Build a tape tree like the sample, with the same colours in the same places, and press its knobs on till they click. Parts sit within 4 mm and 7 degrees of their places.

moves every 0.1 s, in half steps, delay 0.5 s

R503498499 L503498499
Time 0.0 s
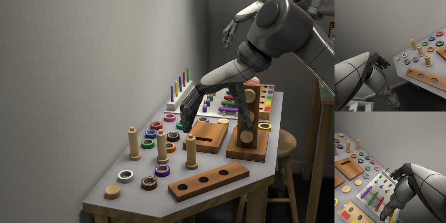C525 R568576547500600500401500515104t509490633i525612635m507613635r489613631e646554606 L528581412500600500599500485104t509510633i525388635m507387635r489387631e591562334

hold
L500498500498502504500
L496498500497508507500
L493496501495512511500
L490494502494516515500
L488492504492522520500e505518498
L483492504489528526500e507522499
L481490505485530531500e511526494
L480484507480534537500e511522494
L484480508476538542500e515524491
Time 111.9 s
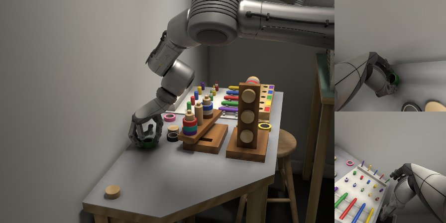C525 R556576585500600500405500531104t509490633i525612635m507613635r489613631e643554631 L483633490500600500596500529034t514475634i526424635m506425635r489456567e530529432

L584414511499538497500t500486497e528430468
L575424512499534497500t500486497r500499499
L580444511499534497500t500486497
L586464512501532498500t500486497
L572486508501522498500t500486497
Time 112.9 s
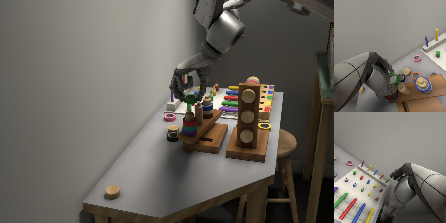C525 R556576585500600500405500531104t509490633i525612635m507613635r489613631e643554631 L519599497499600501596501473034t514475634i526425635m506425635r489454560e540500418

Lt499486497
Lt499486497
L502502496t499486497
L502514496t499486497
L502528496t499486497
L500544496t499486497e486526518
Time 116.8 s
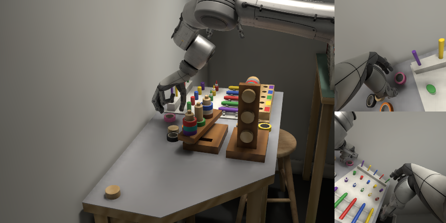C525 R556576585500600500405500531104t509490633i525612635m507613635r489613631e642554631 L501626533501600499600499501053t513484634i526415635m507415636r489457571e536528460

hold
L501508498t500498500i500502500m500502500
L501520498t501495500i500505500m500506500
L501526498t501492500i500508500m500509500
L501522498t501494500i500505500m500505500
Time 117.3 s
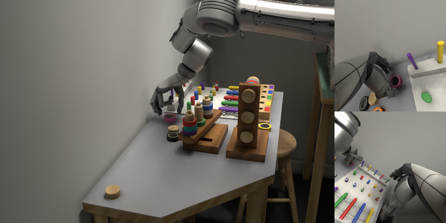C525 R556576585500600500405500531104t509490633i525612635m507613635r489613631e642554631 L500628536500600500600500503053t513484634i526415635m507415636r489457571e536532463

L502514496t501496500i500505500m500506500
Lt501497500i500504500
Lt500499500i499501500m500501500
L503496499t500492498i499502499m500502498r500500499
L501492498t501487497i499504499m500504498r500500497
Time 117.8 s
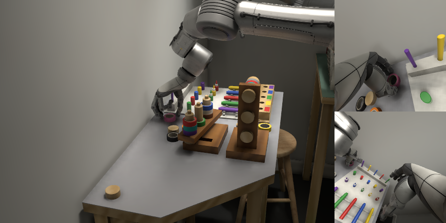C525 R556576585500600500405500531104t509490633i525612635m507613635r489613631e642554631 L499632536500600500600500503040t514478634i526421635m507422636r489457571e536534463

L502486496t501486497i499506499m500506498
L507472488t501487497i499508498m500507498r500500497
L516456476t500487497r500500497
L529436451500504500500t500487497m500507498r500500497e495434459
L543420429498506499500t500487497r500499497
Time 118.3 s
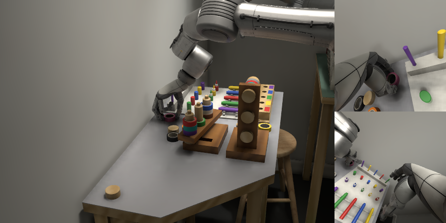C525 R556576585500600500405500531104t509490633i525612635m507613635r489613631e642554631 L500634536500600500600500503036t514476634i525423635m507424635r489457571e536535464

L551412415498506499500t500487497r500499497
L554410412498504499500t500486497r500499497
L551414419499504497500t500486497i500507499r500499497
L549420425499506497500t500486497
L550440421t500486497r500499499
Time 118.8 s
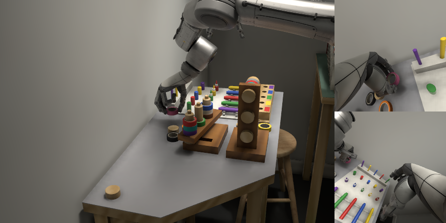C525 R556576585500600500405500531104t509490633i525612635m507613635r489613631e643554631 L503623529499600500600501501034t514475634i525424635m507425635r489456565e536527458

L553460418498504499500t500486497r500499499
L542484435t500486497
L526500459t500486497
L510508480t500486497
L504506491t500486497
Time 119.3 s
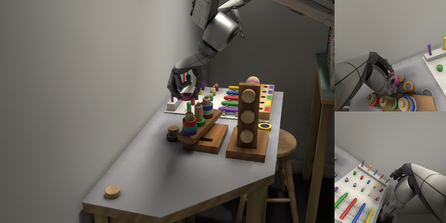C525 R556576585500600500405500531104t509490633i525612635m507613635r489613631e643554631 L515604511499600500600501497034t514475634i526424635m507425635r489455561e538504438

Lt500486497
L503500497t500486497
Lt500486497
Lt500486497
L501502498t500486497
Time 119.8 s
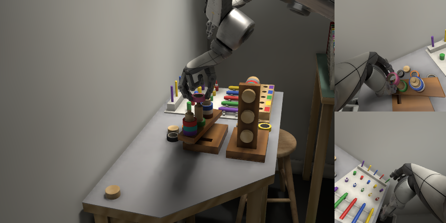C525 R556576585500600500405500531104t509490633i525612635m507613635r489613631e643554631 L524600498499600500600501495034t514475634i526424635m507425635r489454560e540499426

L502516494503502499500t500486497
L501534492504502500500t500486497
L501552492504500500500t500486497e485532511
L502562496t500486497e482538523
L501556498t500486497e484538524
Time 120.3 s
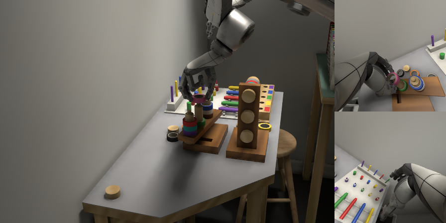C525 R556576585500600500405500531104t509490633i525612635m507613635r489613631e643554631 L524600497499600500600501495034t514475634i526424635m507425635r489454560e540499426

L503544499t500486497
L502524496t500486497
Lt500486497
Lt500486497
Lt500486497
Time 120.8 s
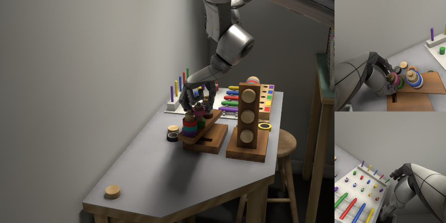C525 R556576585500600500405500531104t509490633i525612635m507613635r489613631e643554631 L524612497500600502600500495034t514475634i526424635m507425635r489454560e537505428

Lt500490498i499505499m500505499
Lt500497500i500502500m500502500
L503496499t500501500i500499500m500499500
hold
L501492498i500499500m500499500
L502476496t500501500i500499500m500499500
L502456496t500503500i500497500m500497500
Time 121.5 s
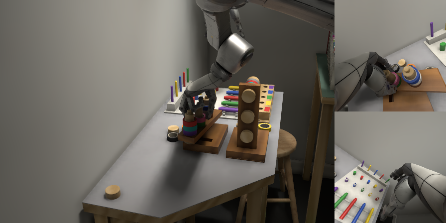C525 R556576585500600500405500531104t509490633i525612635m507613635r489613631e643554631 L524616497500600502600500495035t514475634i526424635m507425635r489454560e535509430

L501440498t499507500i500493500m500493500r500501503
L499438502500496500500m500493500r500501506
L495458507500488500500i499496500m500495500r500501506
L488482514498480499500t500501500r500501506
L480500522496468498500r500501505
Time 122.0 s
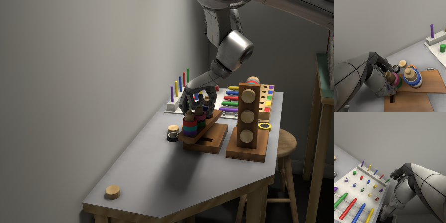C525 R556576585500600500405500531104t509490633i525612635m507613635r489613631e643554631 L524613497500600502600500495039t514477634i526422635m507423635r489454560e536507430

L473508528496458500500r500501504
L470510524494456500500
L473512519490460498500
L477516514488464497500
L482522512489466495500e499536560
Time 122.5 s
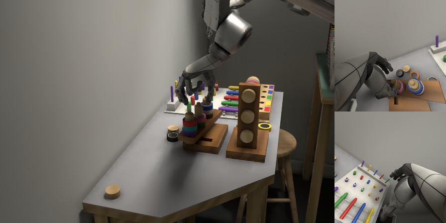C525 R556576585500600500405500531104t509490633i525612635m507613635r489613631e643554631 L522603498500600502600500503052t513484634i526415635m507415635r489455567e538501429

L488530514489462495500
L492540518492458494500
L499552523492448494500
L504558528493442495500
L508562527497440497500
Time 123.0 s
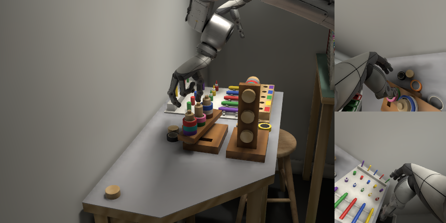C525 R556576585500600500405500531104t509490633i525612635m507613635r489613631e643554631 L515606504502600494593500538052t513484634i525415635m507415635r489456571e537508444

L510558524499444497500
L508544516500458500500
L504528510500472500500
L503512503500486500500
L503506499502494501500
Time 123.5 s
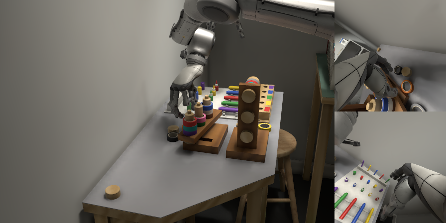C525 R556576585500600500405500531104t509490633i525612635m507613635r489613631e643554631 L514619511513599489565500576052t513484634i525415635m507415635r489456571e537523461

hold
hold
L501498498500500500500
hold
hold
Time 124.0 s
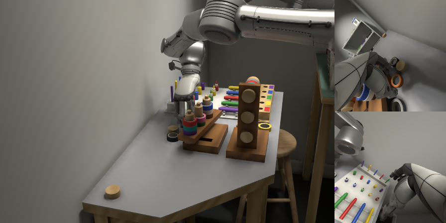C525 R556576585500600500405500531104t509490633i525612635m507613635r489613631e642554631 L515628515517598493540500592052t513484634i525415635m507415635r489456571e539538469

L501508498t500498500i500502500m500502500
L501520498t501495500i500505500m500505500
L501526498t501492500i500508500m500508500
L502524496t501491500i500505500m500505500
L502514496t501497500i500505500m500505500
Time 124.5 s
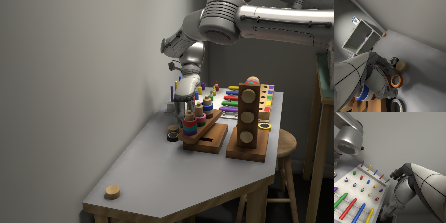C525 R556576585500600500405500531104t509490633i525612635m507613635r489613631e643554631 L515628515516598493539500592052t513484634i525415635m507415635r489456571e539538469

Lt500501500i500501500m500501500
Lt500496499i500503499m500503499
Lt501489498i499504499m500504498r500500497
L503494499t501486497i499506499m500506498
L501486498t500489498i499505499m500504499r500500497
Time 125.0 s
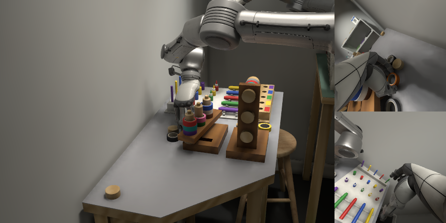C525 R556576585500600500405500531104t509490633i525612635m507613635r489613631e643554631 L515634515516598493539500592038t514476634i525422635m507422635r489456571e539542470

L498472495t500492499i500505499r500500497
L494456493500504500500t500492499r500500497
L500432494500522500500t500491498r500499497
L510412496500544500500t500491498r500499497
L520398498500556500500t500490498m500505499r500499497
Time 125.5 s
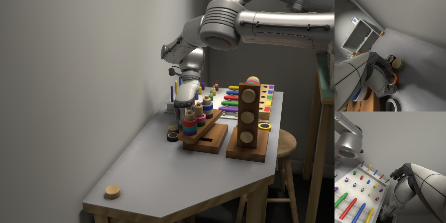C525 R556576585500600500405500531104t509490633i525612635m507613635r489613631e643554631 L515633515516598493540500592035t514475634i525424635m507424635r489456568e539542470

L525394497500560500500t500489498i499506499r500499497
L528410496500554500500t501488498m500506499
L531432493500544500500t501487497i499507499m500506498r500499498
L546456489498540499500t501486497i499508499m500507498r500499499e514444478
L561472484498540499500t501486497
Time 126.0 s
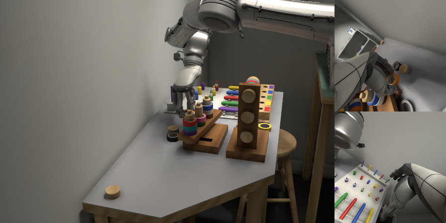C525 R556576585500600500405500531104t509490633i525612635m507613635r489613631e643554631 L516618514514598490558500582035t514475634i526424635m507424635r489455563e538530466

L556490484500530500500t501486497
L540502488501520498500t501486497
L520508493t501486497
Lt500491499i499505499m500505499
Lt500491499
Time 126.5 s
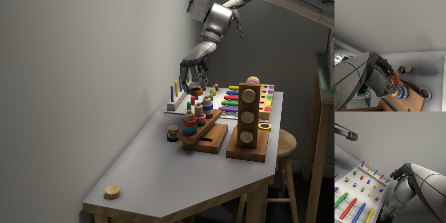C525 R556576585500600500405500531104t509490633i525612635m507613635r489613631e643554631 L523600513509599485585500552035t514475634i526424635m507424635r489454560e541508458

L501500498500500500500t500490499
Lt501490498
hold
L502500496
L500514496501500503500
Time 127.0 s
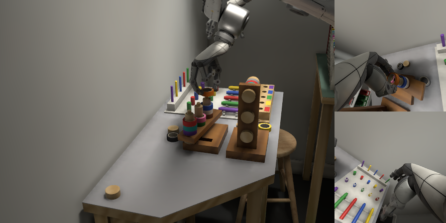C525 R556576585500600500405500531104t509490633i525612635m507613635r489613631e642554631 L531600511507598484593500538035t514475634i526424636m507424635r489454560e542504456

L500530496502500505500
L500538496503500503500
L501536498
L501522498
hold
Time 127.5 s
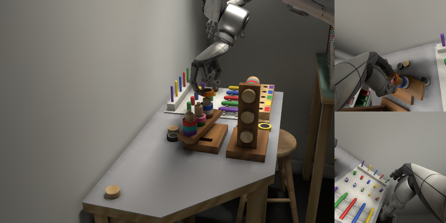C525 R556576585500600500405500531104t509490633i525612635m507613635r489613631e642554631 L531600511507598484593500537035t514475634i526424636m507424636r489454560e542505456

Lt501489498i499506499
Lt501488497m499506498
Lt501492499i499504499m500504499
L502498496t500498500i500501500m500501500
L502496496t500501500i500499500m501500500
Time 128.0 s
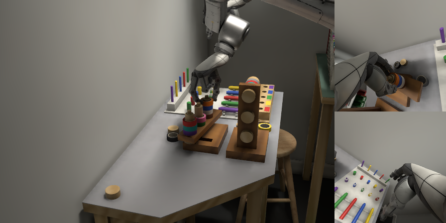C525 R556576585500600500405500531104t509490633i525612635m507613635r489613631e642554631 L531608511505599485593501538035t514475634i526424636m507424635r489454560e541509458

Lm500499500
L501492498t500501500i500499500m500499500
L501478498i500499500m500499500
L494462493t500503500i500497500m500497500
L473456482502502501500t499506500i500493500m500493500r500501503
L450462470504502502500t499506500i500493500m500493500r500501506
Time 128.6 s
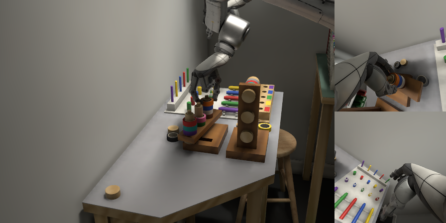C525 R556576585500600500405500531104t509490633i525612635m507613635r489613631e642554631 L531608511505599485593501538036t514476634i526424636m507424636r489454560e541509458

L436486467504502502500r500501506
L432514470504500502500r500501506
L435552475507500503500r500501505
L437582480509498504500r500501504
L444602479513498505500e473568491
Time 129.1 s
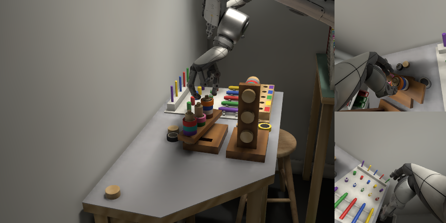C525 R556576585500600500405500531104t509490633i525612635m507613635r489613631e642554631 L530603510505599485593501537042t514479634i526421636m507421636r489454560e541505454

L452602476516500504500e475568487
L466580477514500504500e481552483
L479552483511500505500
L490526492
L497512497
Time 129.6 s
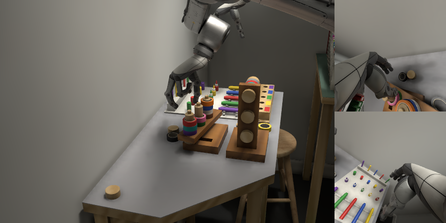C525 R556576585500600500405500531104t509490633i525612635m507613635r489613631e643554631 L511609503503599490593501537053t513484634i526415636m507415636r489456570e536511445

hold
hold
hold
L503510499t500498500i500503500m500503500
L503522499t501494500i500506500m500506500
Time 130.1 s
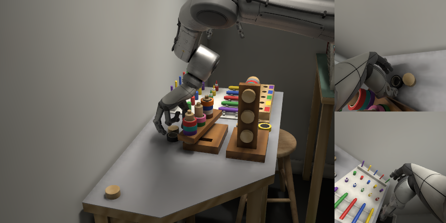C525 R556576585500600500405500531104t509490633i525612635m507613635r489613631e643554631 L503627500500600500593500537053t513484634i526415636m507415636r489456571e532522442

L503528499t501491500i500506500
L501524498t501494500i500506500m500506500
L501514498t501496500i500506500m500506500
Lt501496500
Lt500496499i499502499m500502499
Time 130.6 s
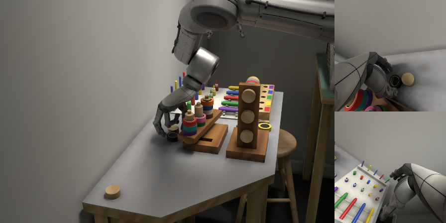C525 R556576585500600500405500531104t509490633i525612635m507613635r489613631e643554631 L502629500500600500593500537052t513484634i526415636m507415636r489456571e532523442

Lt501490498i499504499m499503498r500500498
L501494498t501485496i499506498m499506497r500500497
L503486499t501486497r500500497
L507464499500502500500t501486497i499508498m500508498r500500497
L513440501500506500500t501486497r500500497
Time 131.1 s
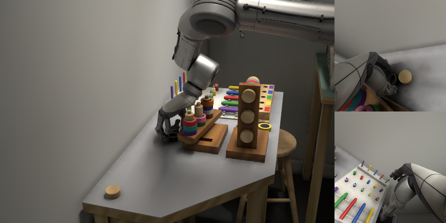C525 R556576585500600500405500531104t509490633i525612635m507613635r489613631e643554631 L503634500500600500593500537037t514477635i526424636m507423636r489456571e531527444

L524408506500510500500t501486497r500500497
L533388509500514500500t500486497r500499497
L542382509500518500500t500486497r500499497
L548394500500520500500t500486497m500507498r500499497
L559422488501520498500t500486497r500499497
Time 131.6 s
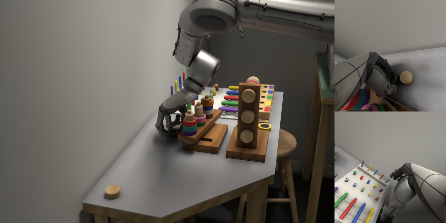C525 R556576585500600500405500531104t509490633i525612635m507613635r489613631e643554631 L503629500500600500593500536035t514475634i526424635m506424635r489456567e532525443

L566454476501520498500t500486497e519454469
L558482474501516498500t500486497r500499499
L541500480498510499500t500486497
L522508488498504499500t500486497
L509508495t500486497
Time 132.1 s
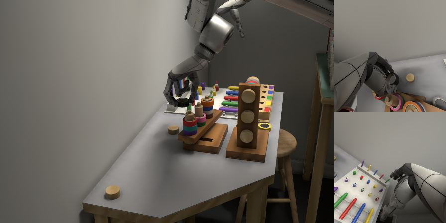C525 R556576585500600500405500531104t509490633i525612635m507613635r489613631e643554631 L513603502499600500597501522035t514475634i526425635m507424635r489455562e537506436

Lt500486497
L502500496t500486497
Lt500486497
Lt499486497
L501500498t499486497
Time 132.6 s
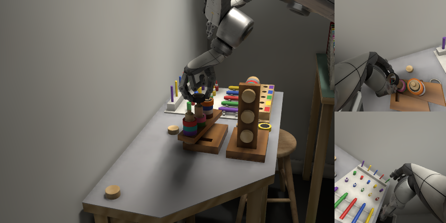C525 R556576585500600500405500531104t509490633i525612635m507613635r489613631e643554631 L524600498499600500599501512035t514475634i526425635m507424635r489454560e540499431

L500512496t499486497
L500526496499500497500t499486497
L502540496t499486497
L502546496500500500500t499486497
L502542496t499486497
L503532497t499486497
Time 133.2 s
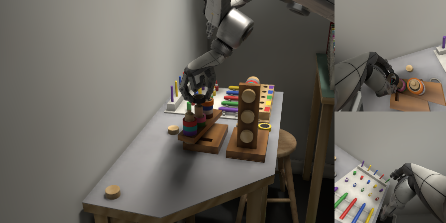C525 R556576585500600500405500531104t509490633i525612635m507613635r489613631e643554631 L524600498500600500599500513035t514475634i526425635m507424635r489454560e540499431

L503516497t499486497
Lt499486497
L501498498t499486497
Lt498486497
Lt498486497
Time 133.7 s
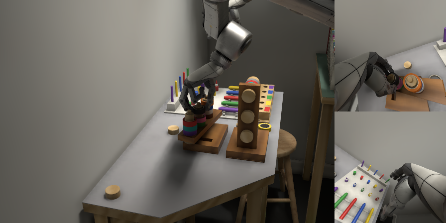C525 R556576585500600500405500531104t509490633i525612635m507613635r489613631e643554631 L524609497501600499599499513035t514475634i526425635m507424635r489454560e537506434

Lt498486497
Lt499493498i500504499m500504499
L501496498t500499500i500500501m500501500
Lt500501500i500499500m500499500
L501494498m500499500
L502484496i500499500m500499500
L502466496t500501500i500498500m500499500
L507452499500502500500t499505500i500495500m500495500
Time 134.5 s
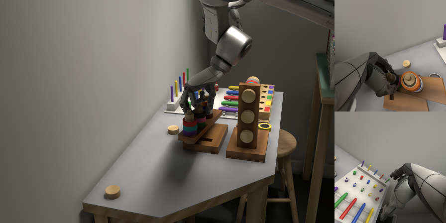C525 R556576585500600500405500531104t509490633i525612635m507613635r489613631e643554631 L524613497500600500599500513035t514475634i526425635m507424635r489454560e536507435

L516448502t499507500i500493500m500493500r500502505
L538452512500504500500r500501506
L569462522500508500500r500501506
L592482529500510500500r500501506e520476552
L597506532500510500500i500499500
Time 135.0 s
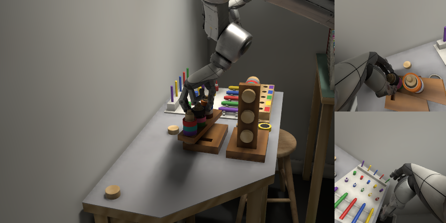C525 R556576585500600500405500531104t509490633i525612635m507613635r489613631e643554631 L523609497500600500599500513039t514477634i526422636m507422636r489454560e537505433

L598532536500512500500
L595552542501512498500r500500501
L596568535501514498500
L594576518501516498500
L595578501502516501500
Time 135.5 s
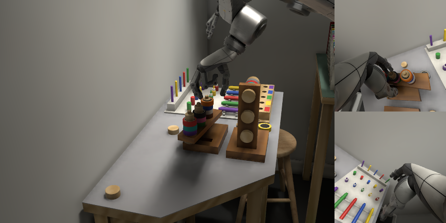C525 R556576585500600500405500531104t509490633i525612635m507613635r489613631e643554631 L536599502500600500600500507052t513484634i526416636m507415636r489456568e541497437

L593576489502514501500
L579562487500512500500
L556544491501508498500
L533524494501506498500
L516512494
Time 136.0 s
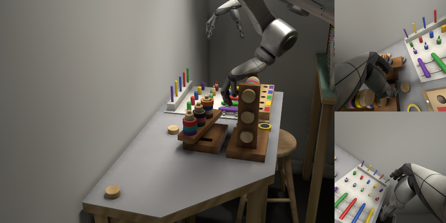C525 R556576585500600500405500531104t509490633i525612635m507613635r489613631e642554631 L561613511500600500600500496053t513484634i526415636m507415636r489456571e544506462

L506504496
hold
hold
L505510498499500502500t500498500i500502500m500502500
L509520499t501495500i500506500m500506500
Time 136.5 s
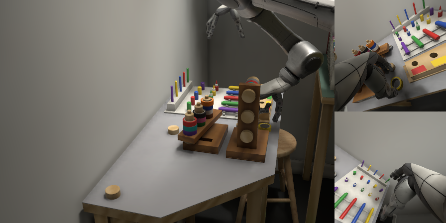C525 R556576585500600500405500531104t509490633i525612635m507613635r489613631e642554631 L578627509500600500599500486053t513484634i526415636m507415636r489456571e548519478

L509526499t501492500i500509500m500509500
L505524498t502490500i500506500m500506500
L502516496t501496500i500506500m500506500
Lt500501500i500502500m500501500e504500506
Lt500497499i499504499m500503499
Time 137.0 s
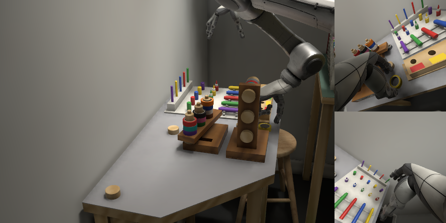C525 R556576585500600500405500531104t509490633i525612635m507613635r489613631e642554631 L579629509500600500599500486052t513484634i526415636m507415636r489456571e549521480

L501498498t501489498i499505499m500504498r500500497
L501494498t501485497i499506498m500506497
L499486497t501487497m500506498r500500497
L492474499t501486497i499508498m500507498r500500497
L478460500t501487498r500500497
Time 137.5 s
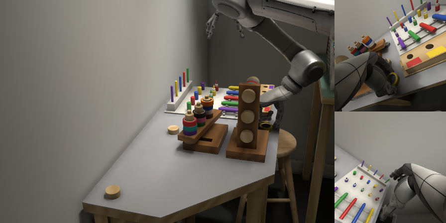C525 R556576585500600500405500531104t509490633i525612635m507613635r489613631e642554631 L580634509500600500599500486037t514477634i526424636m507424636r489456571e550525483

L451446503500498500500t501487498r500499497
L425434508t501486498r500499497
L410424508t501486497i499507499m500506499r500499497
L406418502502498501500t501486497r500499497
L409418484t501486497
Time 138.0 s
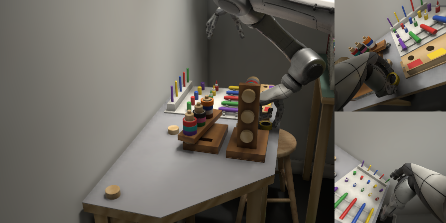C525 R556576585500600500405500531104t509490633i525612635m507613635r489613631e642554631 L579632509500600500599500486034t514475634i526425635m507425635r489456568e549522482

L410422467t500486497r500499498
L404432454t500486497r500499499
L400446450t500486497
L397466455t500486497
L402484464500502500500t500486497
